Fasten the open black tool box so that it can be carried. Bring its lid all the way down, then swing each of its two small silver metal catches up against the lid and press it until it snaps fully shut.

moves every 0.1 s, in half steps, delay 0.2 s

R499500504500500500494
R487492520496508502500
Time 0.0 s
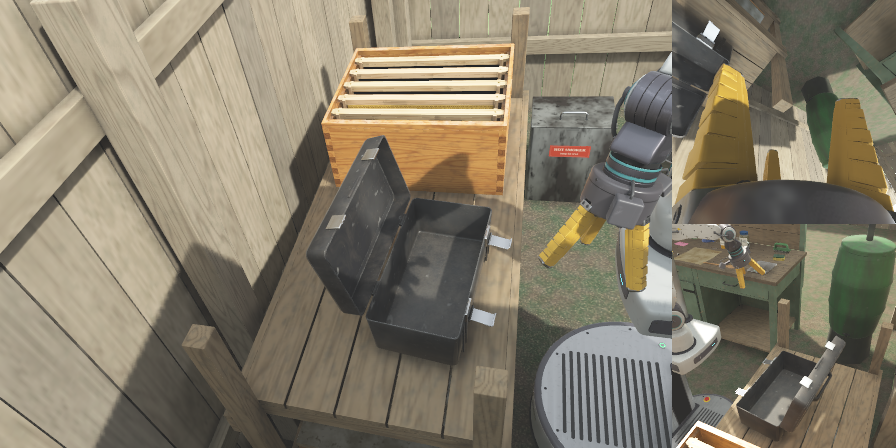C544 R565658374471593477565501424101e634593431

R466480545492522504491
R454472561491530506500
R448470566490532507494
R445472569490534510500
R446472572490534510497
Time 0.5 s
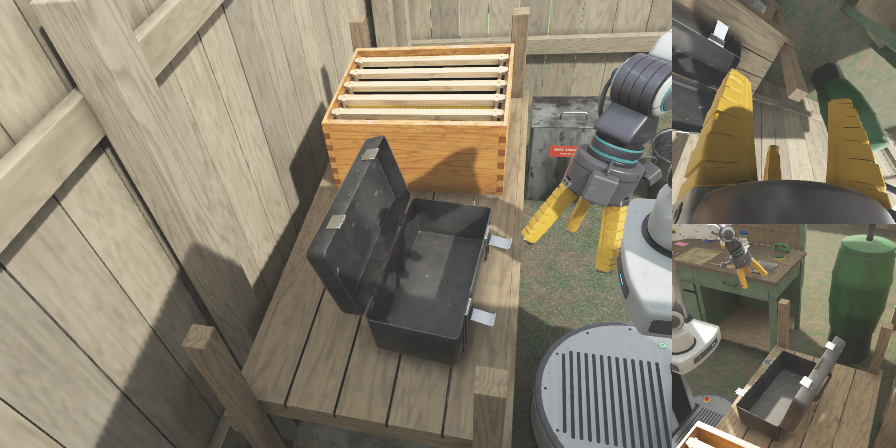C544 R559653383464590477552499414091e636593433

R446470575490532510500
R444468573490532510496
R443468575490532510500
R444470578492532511495
R442470579492532511500
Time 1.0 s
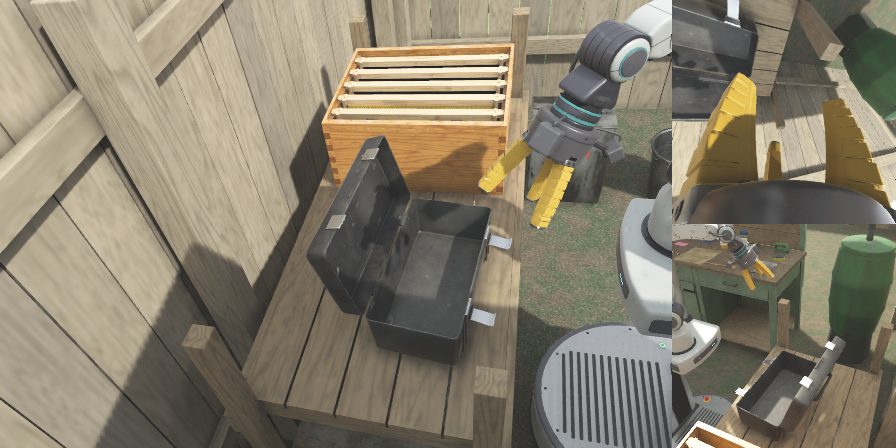C544 R544645400450585482523493403083e637593435

R442468579490532513495
R441466581490532513500
R440464585492532514496
R438466586491530516500
R439466584491530516495
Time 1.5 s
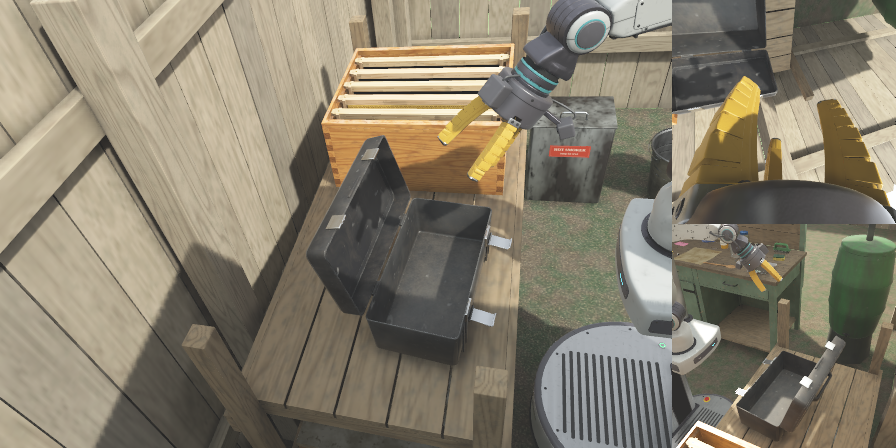C544 R530637418438578490497485401075e633593435

R440464585491528516500
R439464587492528517495
R439464587492526517500
R440464585492524517495
R442464584492524517500
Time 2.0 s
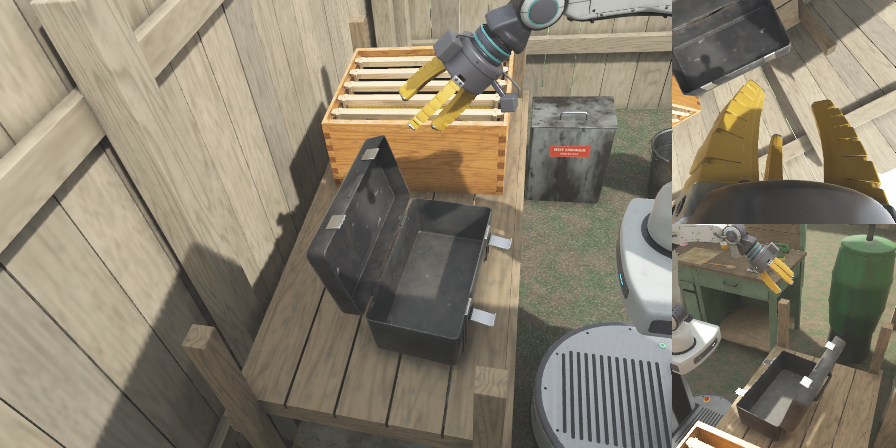C544 R511626441426567503472473408065e624594436

R440466583492522517495
R440464583492522517500
R442464584494520518500
R457474563495514514500
R481488531497508508500
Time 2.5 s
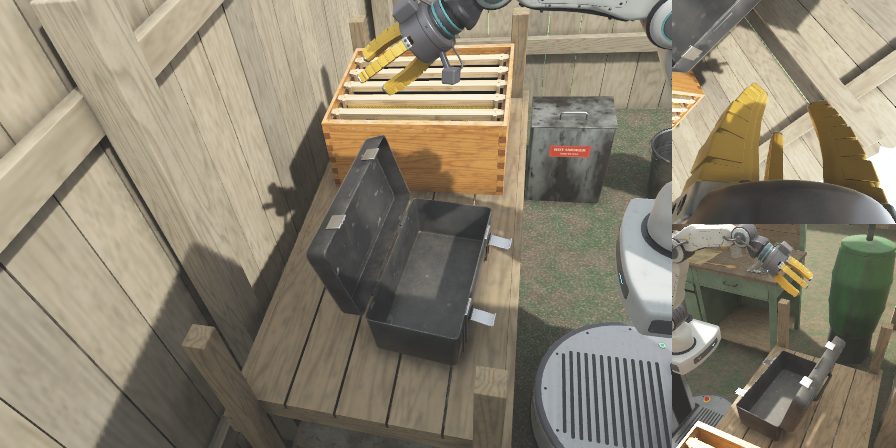C544 R495616462419557515458461418057e609599441

hold
R505500504502500501500
R503500502
hold
hold
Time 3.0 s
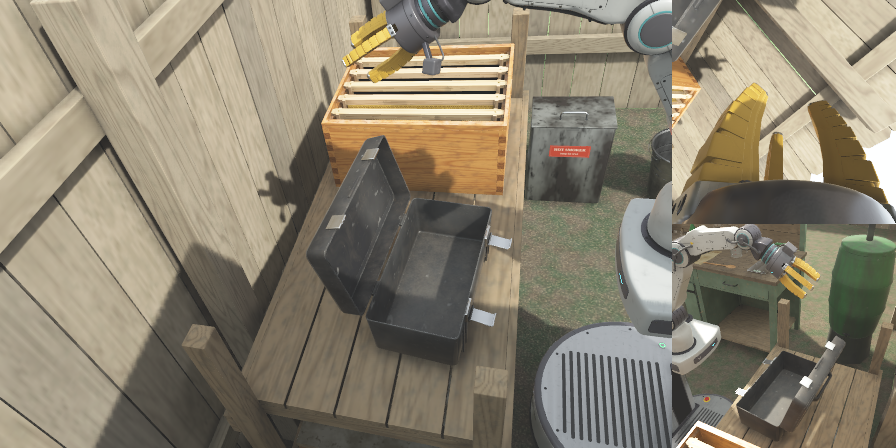C544 R491614468417553518456458421057e603602444

hold
R500500503
hold
hold
hold
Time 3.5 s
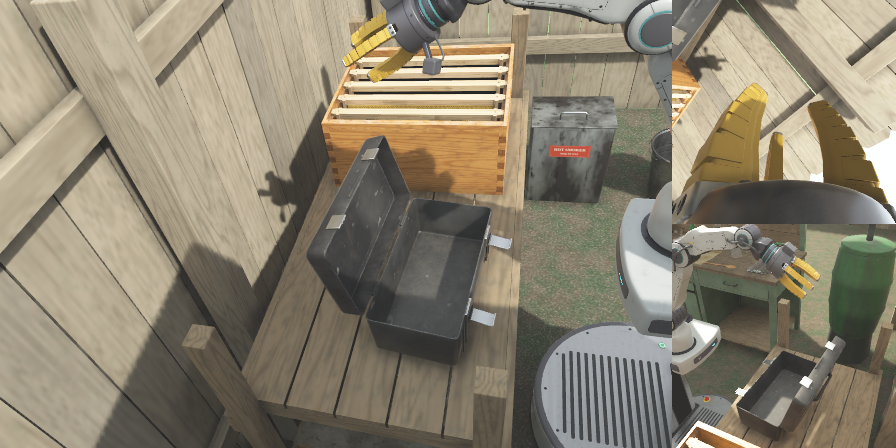C544 R491614468417553518456458421057e603602444

R500502503
R500508503e500510500
R500518503e500520500
R502526501e500528500
R500532500e500534500
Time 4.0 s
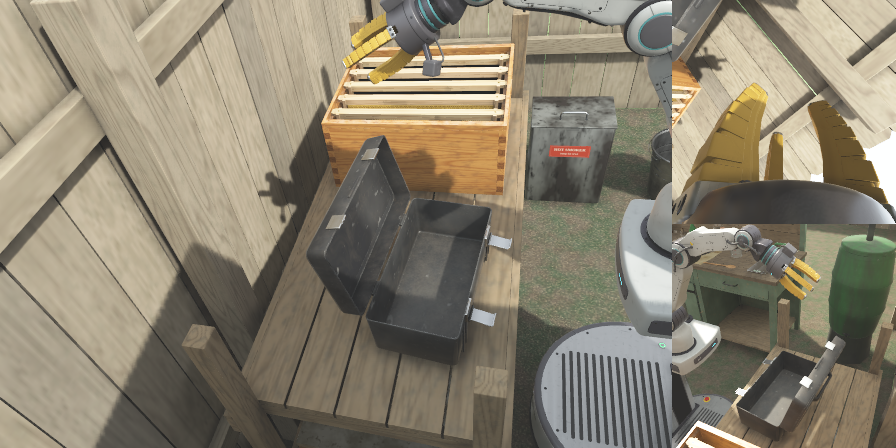C544 R491615468417553518456458421057e603602444

R499540502e500538500
R500548503e503538500
R500550503e504538498
R502542501e503538500
R502538501e500540500
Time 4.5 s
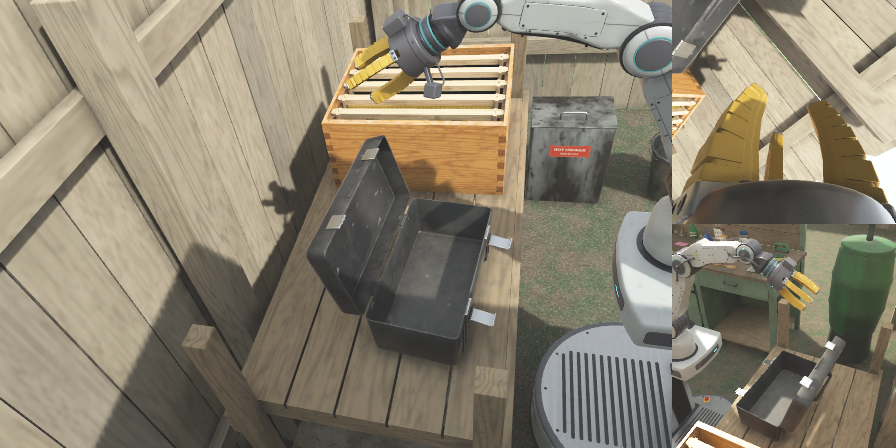C544 R490625468417553518456458421057e603611444

R502538501e500542500
R500540503e500542500
R500542503e500540500
R500540503e500540500
R502540501e500540500
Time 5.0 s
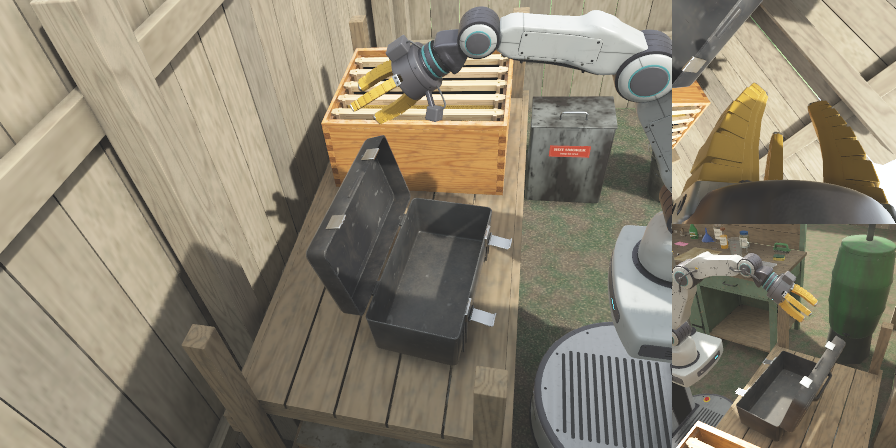C544 R491637468417553518456458421057e604623444

R500538500e500542500
R499540502e500542500
R500540503e500540500
R500540503e500540500
R502540501e500540500
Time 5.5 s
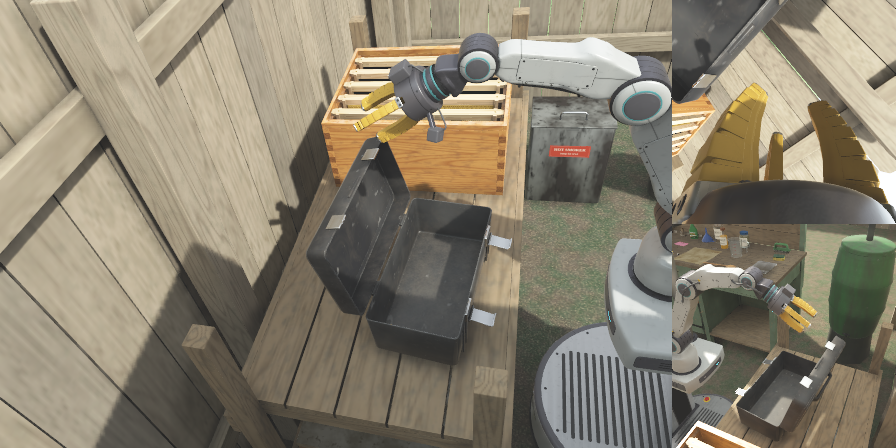C544 R491648468417553518456458421057e604634444

R502540501e500542500
R500540503e500542500
R500540503e500540500
R499542502e500540500
R500540500e500540500
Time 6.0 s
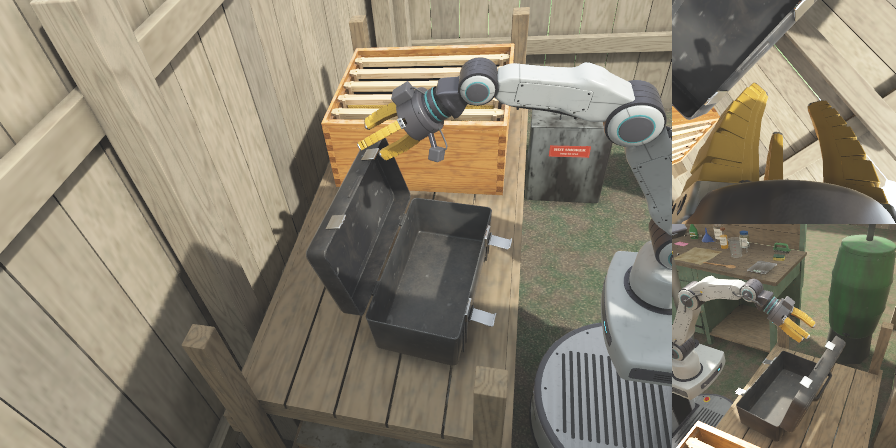C544 R491660468417553518456458421057e604645444

R502540501e500540500
R502540501e500540500
R500540503e500540500
R500538503e500540500
R500538503e500540500
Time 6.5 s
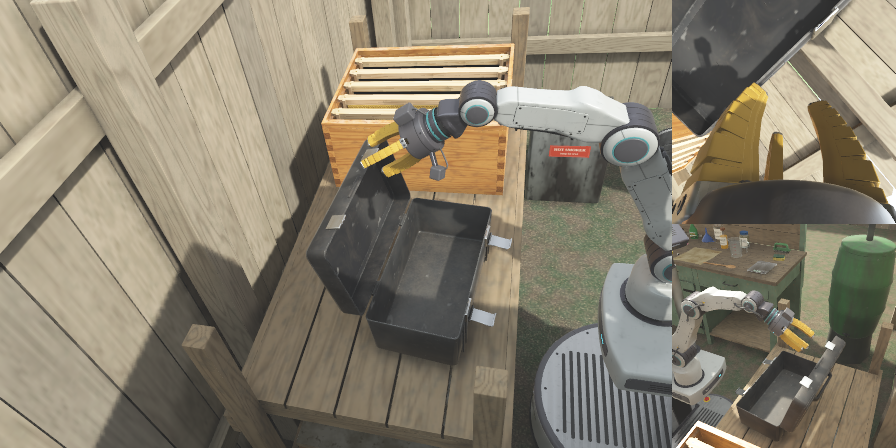C544 R491672468417553518456458421057e604656444

R500540500e500540500
R500536500e497542500
R502528501e494544501
R500520503e496532502
R500512503e497514500
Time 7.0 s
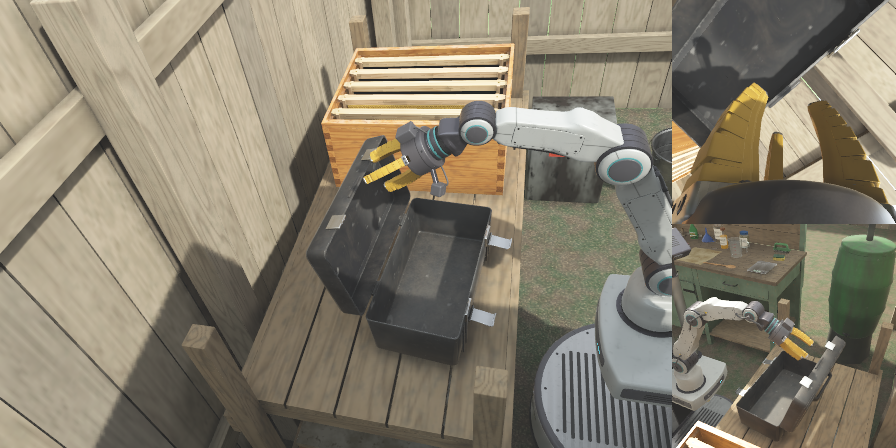C544 R491682468417553518456458421057e604667444

hold
hold
hold
hold
R463514512501500506495
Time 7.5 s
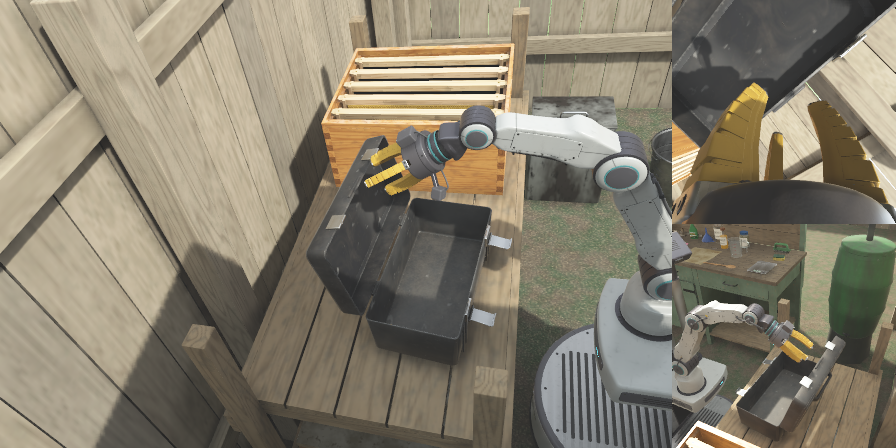C544 R491684468417553518456458421057e603672444

R429528521502502511483
R423534525501502508500
R443522522502502507469
R462516517
R477516510
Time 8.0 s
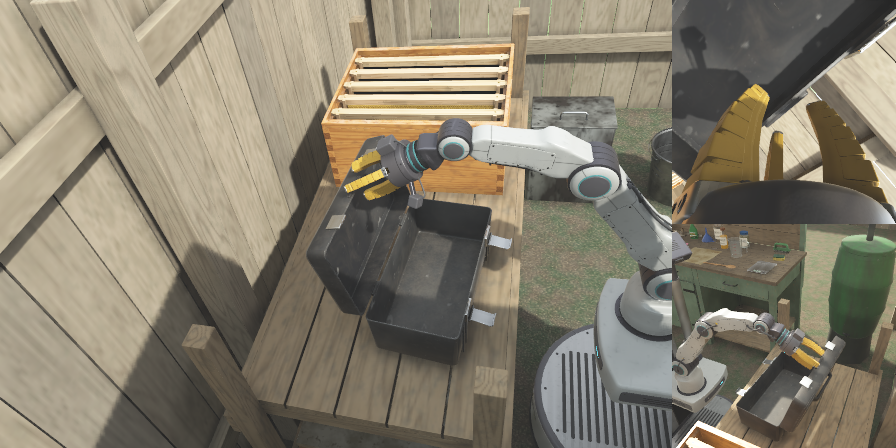C544 R478689472415548519457456421050e593678446

R491514506
R500512503
R515504496
R528500489500500500500
R546496482500498503500
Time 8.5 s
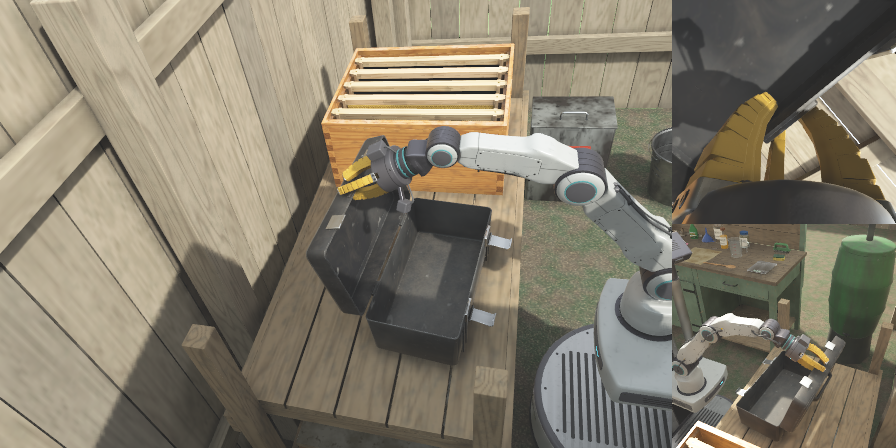C544 R473692474414546520458456421028e588681448

R560494477501498506500
R571496473502498507500
R577500471504498508506
R581508469503496510500
R581516466501496508514
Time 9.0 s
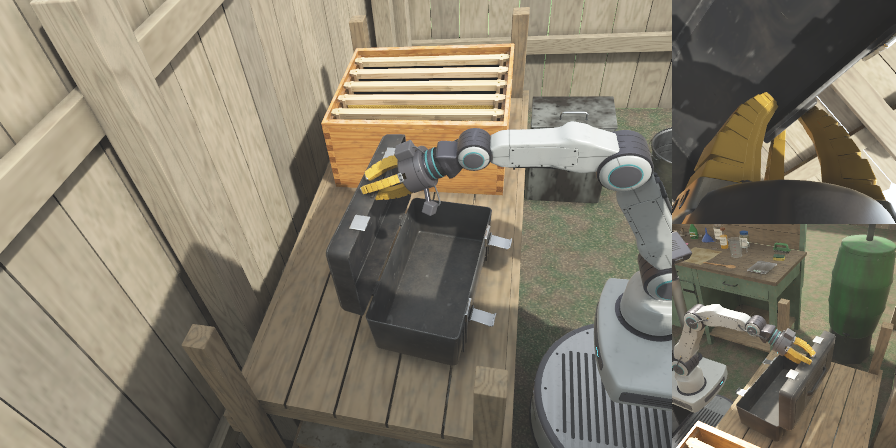C544 R488689468411541519462454420028e605671444

R580524468501496506500
R577530468499496502540
R568526474498496499540
R554516478500496497540
R535504484500498497540
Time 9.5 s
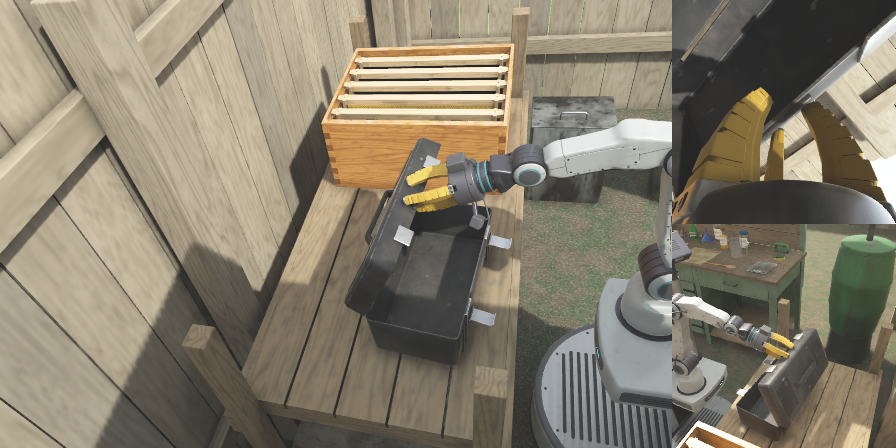C544 R508692460407533517468453418043e629663438

R518498489498498499540
hold
R503496500
hold
hold
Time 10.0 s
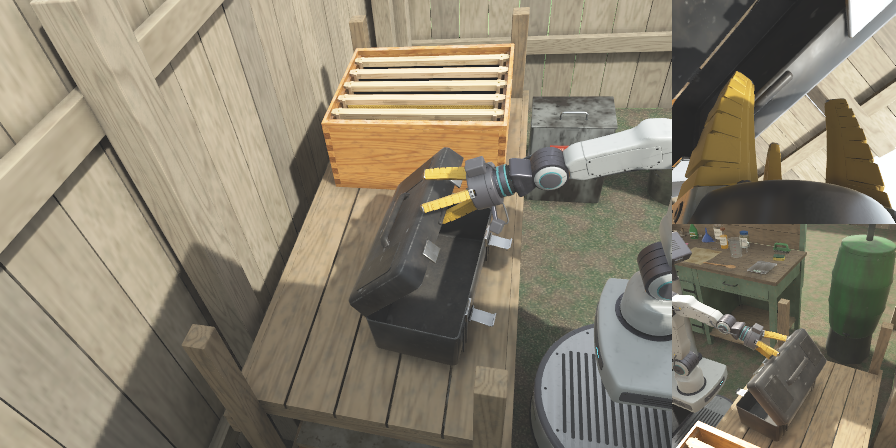C544 R516694456407534516469453417087e638663436

hold
hold
R508508496500500497500
R520518490498498496500
R534532485498498496500
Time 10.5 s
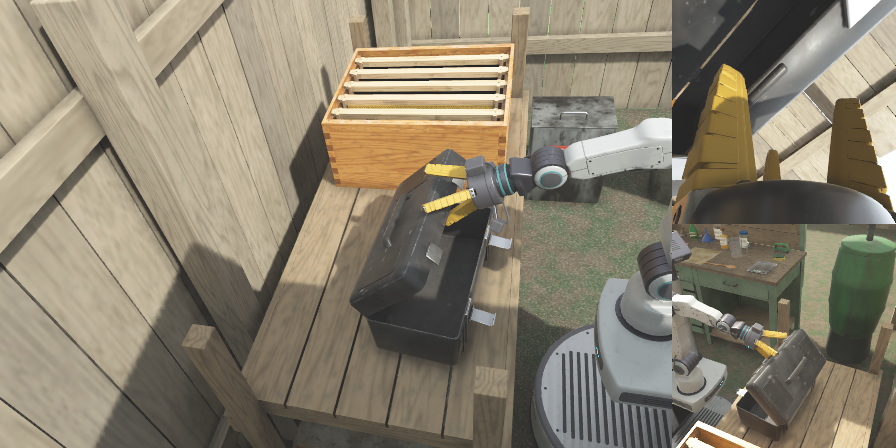C544 R517694456407534516469453418101e638663436

R540550483501498496500
R540564483501496496500
R535572487499498494500
R528576489498498493500
R520574490497498490500
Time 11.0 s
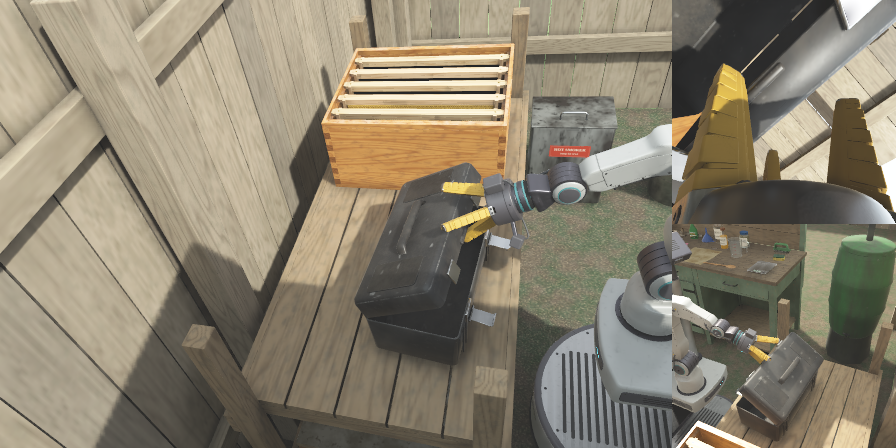C544 R526707452408538513469454417101e644663435

R513562492498498489500
R511548496500498490500
R512538497499498492500
R514530495
R514524495
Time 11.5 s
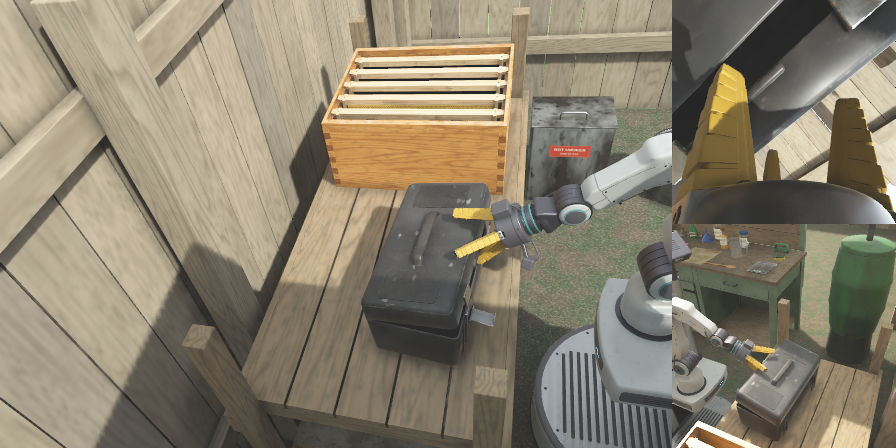C544 R532723450411545511467456417101e643663436

R515520494500498497460
R523520490499498494460
R531506489498498496460
R544506485497496490500
R552508481498496486500
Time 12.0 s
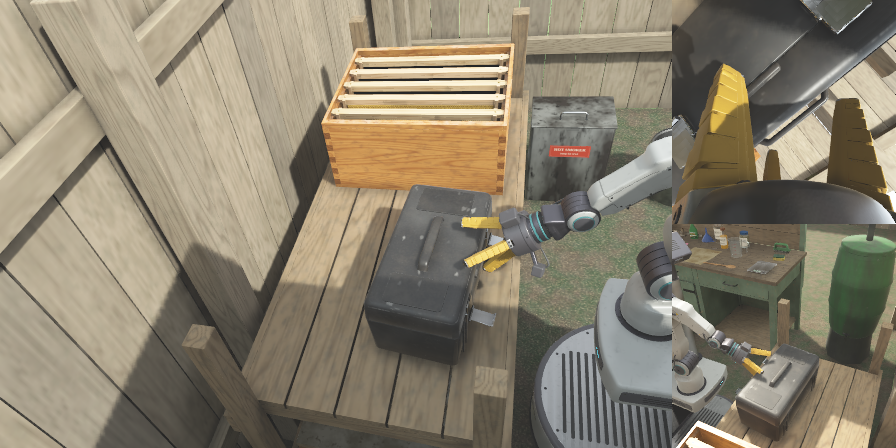C544 R537729447413548510466456417101e644663435

R553510480498494483460
R548518479499494482460
R533528483497494480460
R519540484497496480460
R510546487497496480460
